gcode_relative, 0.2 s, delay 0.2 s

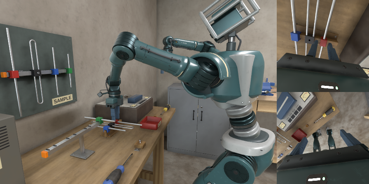R 458 -85 305, 0 0 -100, 0 -100 0, 110. L 475 356 67, 0 0 -100, 44 -90 0, 33. Base. Camera -249 823 366, 74 -65 -18, -67 -75 -2

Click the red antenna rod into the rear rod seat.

T2 G91 G1 X0.2 Y0.7 Z-1.0
